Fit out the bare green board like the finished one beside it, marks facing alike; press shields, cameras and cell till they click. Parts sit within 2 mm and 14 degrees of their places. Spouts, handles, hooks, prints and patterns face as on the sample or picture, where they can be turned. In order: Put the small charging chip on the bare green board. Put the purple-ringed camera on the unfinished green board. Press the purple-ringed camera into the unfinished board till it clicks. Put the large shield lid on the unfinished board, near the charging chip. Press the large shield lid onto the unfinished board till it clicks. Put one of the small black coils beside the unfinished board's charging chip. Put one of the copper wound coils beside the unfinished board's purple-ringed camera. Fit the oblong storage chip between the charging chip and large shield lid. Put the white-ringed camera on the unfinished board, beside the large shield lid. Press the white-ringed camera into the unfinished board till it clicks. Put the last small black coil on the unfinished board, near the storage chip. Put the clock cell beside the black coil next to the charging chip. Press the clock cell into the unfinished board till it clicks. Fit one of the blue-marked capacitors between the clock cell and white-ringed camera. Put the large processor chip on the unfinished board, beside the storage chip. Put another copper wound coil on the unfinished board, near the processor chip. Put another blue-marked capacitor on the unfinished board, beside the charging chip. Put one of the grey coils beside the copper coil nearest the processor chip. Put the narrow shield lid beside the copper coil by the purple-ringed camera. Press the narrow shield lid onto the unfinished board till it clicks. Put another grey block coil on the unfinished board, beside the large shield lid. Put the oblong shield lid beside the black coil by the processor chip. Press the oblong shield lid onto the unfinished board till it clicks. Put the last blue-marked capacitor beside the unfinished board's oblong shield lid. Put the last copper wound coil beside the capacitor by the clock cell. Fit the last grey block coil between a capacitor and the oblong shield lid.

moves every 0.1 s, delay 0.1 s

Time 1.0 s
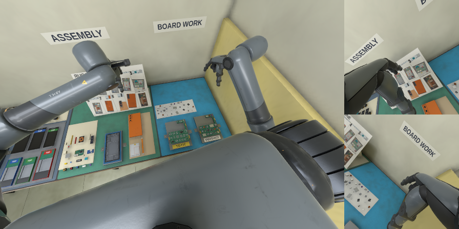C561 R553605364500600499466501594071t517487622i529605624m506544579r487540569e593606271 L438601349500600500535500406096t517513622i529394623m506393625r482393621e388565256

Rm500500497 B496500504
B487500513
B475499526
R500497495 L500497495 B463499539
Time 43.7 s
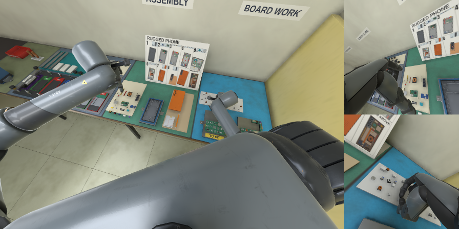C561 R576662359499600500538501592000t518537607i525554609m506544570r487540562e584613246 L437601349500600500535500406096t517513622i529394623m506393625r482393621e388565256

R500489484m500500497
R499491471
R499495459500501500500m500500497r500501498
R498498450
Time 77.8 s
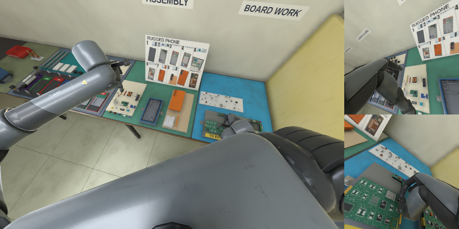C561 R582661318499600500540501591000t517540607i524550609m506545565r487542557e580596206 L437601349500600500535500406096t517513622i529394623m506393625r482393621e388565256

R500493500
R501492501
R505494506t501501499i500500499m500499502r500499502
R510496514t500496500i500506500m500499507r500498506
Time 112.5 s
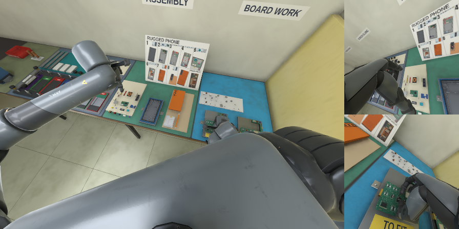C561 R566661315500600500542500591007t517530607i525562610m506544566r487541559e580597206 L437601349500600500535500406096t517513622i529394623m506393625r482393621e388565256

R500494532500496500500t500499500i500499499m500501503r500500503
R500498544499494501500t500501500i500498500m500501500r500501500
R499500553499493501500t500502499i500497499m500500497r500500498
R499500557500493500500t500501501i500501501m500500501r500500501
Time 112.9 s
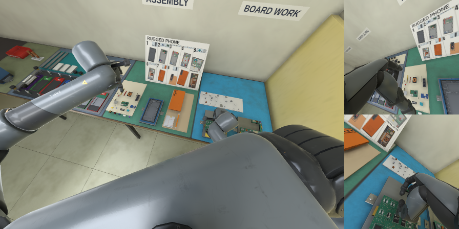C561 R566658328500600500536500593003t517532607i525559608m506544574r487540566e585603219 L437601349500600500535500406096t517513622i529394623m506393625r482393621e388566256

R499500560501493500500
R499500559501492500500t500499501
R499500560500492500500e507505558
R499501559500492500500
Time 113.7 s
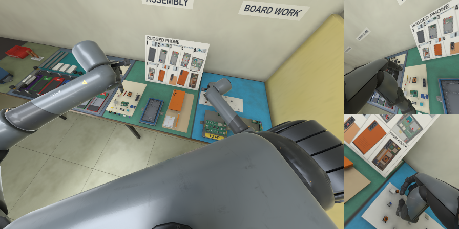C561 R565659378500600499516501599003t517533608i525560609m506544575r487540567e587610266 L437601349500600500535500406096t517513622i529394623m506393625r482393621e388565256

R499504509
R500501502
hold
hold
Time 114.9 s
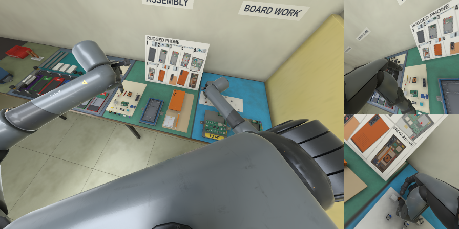C561 R565665384500600499510501600003t517533608i525560609m506544575r487540567e586610272 L437601349500600500535500406096t517513622i529394623m506393625r482393621e388565256

hold
hold
Rt500503500i500497500
Rt500506500i500495500
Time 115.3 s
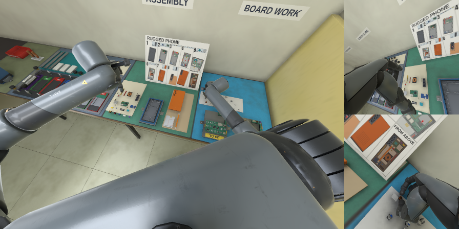C561 R565666384500600499510501600003t517533608i525560609m506544575r487540567e586610272 L437601349500600500535500406096t517513622i529394623m506393625r482393621e388565256

hold
Ri500495500
Rt500499499i500499499
Rt501501498i500497498m500500498r500500498
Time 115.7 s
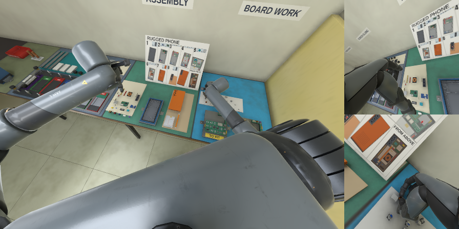C561 R565665385500600499510501600000t517537608i525556610m506544575r487540567e586610272 L437601349500600500535500406096t517513622i529394623m506393625r482393621e388566256

R500500500t501502498m500500497r500500497
R500498500t501504498i500497498
R500494500m500500497r500500497
R500491500m500500497r500500497
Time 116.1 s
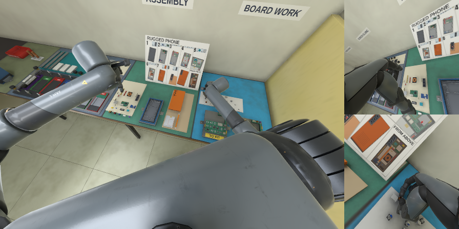C561 R565665384500600499510501600000t517536607i525555608m506544572r487540564e586610272 L437601349500600500535500406096t517513622i529394623m506393625r482393621e388565256

R500488499m500500497
R500486493500498500500m500500497r500500497
R500485485500495500500
R499488473500490500500m500500497r500500497
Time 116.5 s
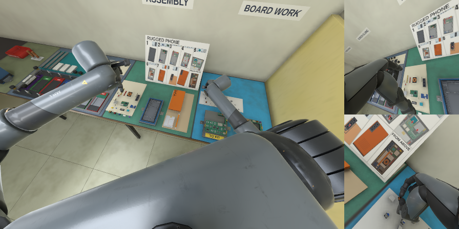C561 R565660382500600499508501600000t517536607i525555608m506544569r487540561e588609271 L437601349500600500535500406096t517513622i529394623m506393625r482393621e388565256

R499492461500486500500
R499496453500484500500m500500497r500501498
R498498449500483500500e528480458
R498499448500482501500e529475459
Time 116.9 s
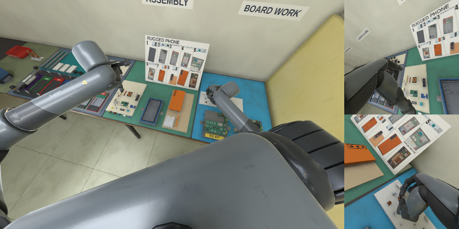C561 R565657365501600500486501599000t517536607i525555608m506544565r487541558e597605257 L437601349500600500535500406096t517513622i529394623m506393625r482393621e388565256

R498499447499481501500m500501499r500502499
R498499447499481500500
R498500448500482500500
R498502451500483500500
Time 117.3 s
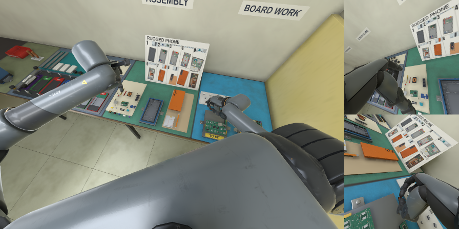C561 R564657341501600499460501591000t517536607i525555608m506545564r486543557e608593240 L437601349500600500535500406096t517513622i529394623m506393625r482393621e388565256

R498503457500485500500
R498504469499489501500
R499504480499493501500
R500503491
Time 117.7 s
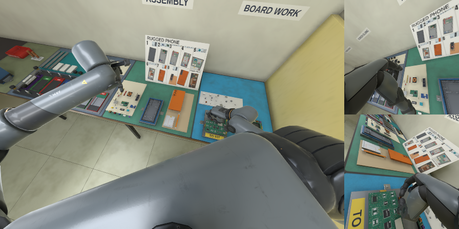C561 R563658325500600499442501582000t517536607i525555608m506545564r486543557e615580230 L437601349500600500535500406096t517513622i529394623m506393625r482393621e388565257

hold
R500500500
hold
R500500500500499500500
R499502500500496500500
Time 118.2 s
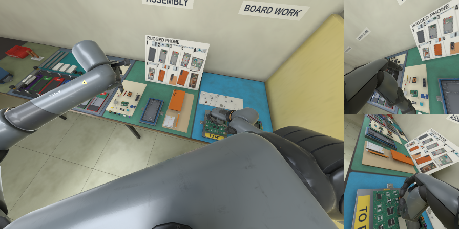C561 R563659323500600499441501581000t517536607i525555608m506545564r486543557e615578229 L437601349500600500535500406096t517513622i529394623m506393625r482393621e388565256

R499505500500494500500
R500506500500495500500
R500506500500497500500
R500505500
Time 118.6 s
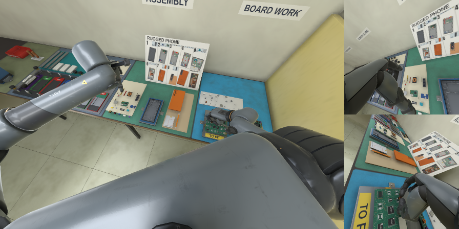C561 R563661323500600499436501577000t517536607i525555608m506545564r486543557e618576233 L437601349500600500535500406096t517513622i529394623m506393625r482393621e388565256

R500504500
hold
R500502500t501503499i500497499
Rt500501500i500499500
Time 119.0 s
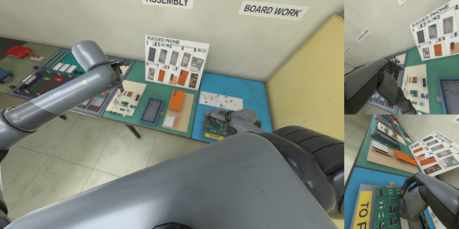C561 R563662323500600499435501576000t517536607i525555608m506545564r486543557e618576234 L437601349500600500535500406096t517513622i529394623m506393625r482393621e388565256

Rt500499500i500501500
Rt500498500i500502500
Rt500497500i500503500
Ri500504500m500499503r500499502
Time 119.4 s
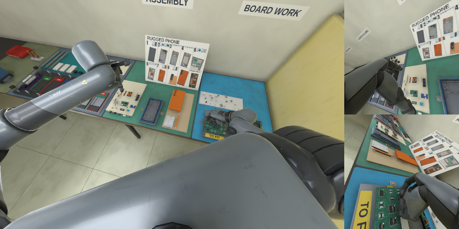C561 R563663323500600499435501576000t517535607i525556608m506545564r486543557e618576234 L437601349500600500535500406096t517513622i529394623m506393625r482393621e388565256

Rm500500506r500498506
Rm500500506r500497507
Rm500500506r500498506
Rm500499505r500500504
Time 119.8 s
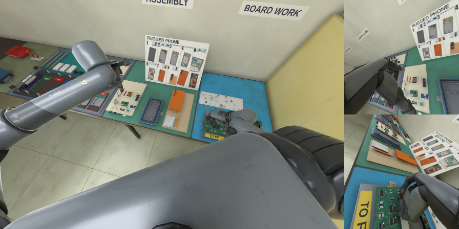C561 R563663323500600499435501576003t517533607i525560608m506545569r487541562e618576234 L437601349500600500535500406096t517513622i529394623m506393625r482393621e388565256

Rm500499504r500500503
hold
hold
R500498500
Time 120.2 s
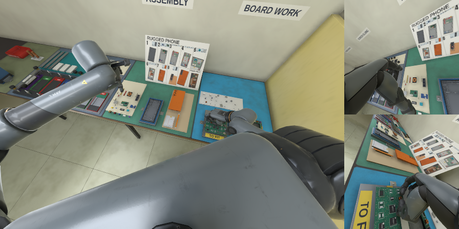C561 R563663323500600499435501576002t517533607i525560608m506544574r487540566e618576234 L437601349500600500535500406096t517513622i529394623m506393625r482393621e388565256

R500495500501500499500
R500493500
R500492501
R502492507
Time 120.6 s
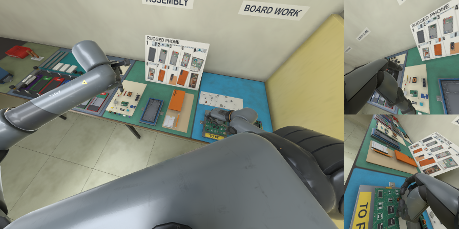C561 R563660323501600500435501576002t517533607i525560608m506544574r487540566e618576233 L437601349500600500535500406096t517513622i529394623m506393625r482393621e388565256

R503493515499498500500
R505497528499496500500
R508500539500495501500
R510501547500494501500e506493552
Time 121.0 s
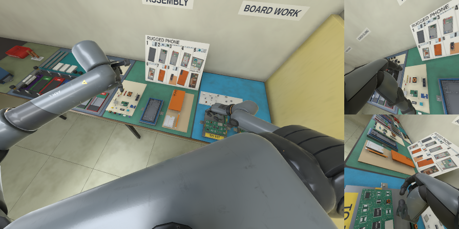C561 R565658333501600499432501573002t517533607i525560608m506544574r487540566e620573241 L437601349500600500535500406096t517513622i529394623m506393625r482393621e388565257

R511501552500493500500e501496554
R511500555500493500500
R511500553500494500500
R511502549500494500500
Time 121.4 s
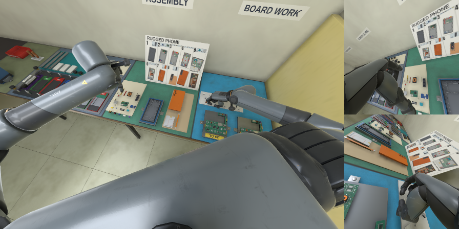C561 R571658355501600499425502566002t517533607i525560608m506544574r487540566e621571264 L437601349500600500535500406096t517513622i529394623m506393625r482393621e388565256

R509505543500494500500
R506506532501496500500
R504505520501498500500
R502503509
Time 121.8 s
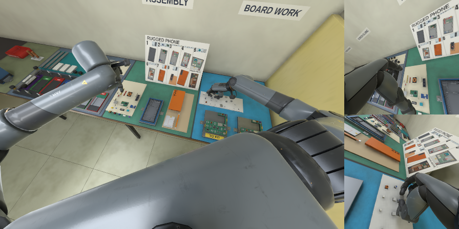C561 R574660372501600499421501561002t517533607i525560608m506544574r487540566e615578278 L437601349500600500535500406096t517513622i529394623m506393625r482393621e388565256

hold
hold
hold
R500502500500498500500
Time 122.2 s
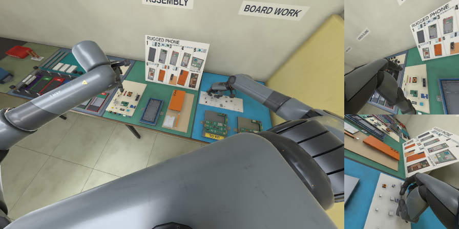C561 R574661374501600500421501561002t517533607i525560608m506544574r487540566e613579281 L437601349500600500535500406096t517513622i529394623m506393625r482393621e388565256

R500505500499497501500
R500507500
R500508500500499500500
R499506500
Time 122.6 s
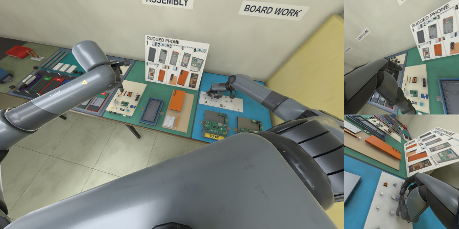C561 R574663374500600499419501558002t517533607i525560608m506544574r487540566e612580281 L437601349500600500535500406096t517513622i529394623m506393625r482393621e388565256

R500504500
R500503500
R500502500t500502500i500498500
Rt500505500i499496500
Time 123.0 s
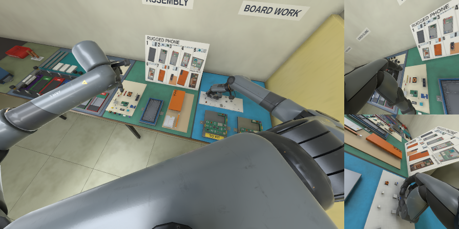C561 R574665374500600499419501558002t517533607i525560608m506544574r487540566e611582282 L437601349500600500535500406096t517513622i529394623m506393625r482393621e388565256

hold
Ri499496500
Rt500503500i499496500
Rt500503500i500498500
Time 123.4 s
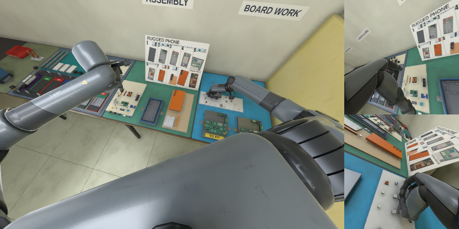C561 R574665374500600499419501558000t517537607i525556609m506544574r487540566e611582282 L437601349500600500535500406096t517513622i529394623m506393625r482393621e388565256

Rt501500499i500499499
Rt501503498i500497498m500500497r500500497
hold
R500498500t501504498i500496498m500500497r500500497
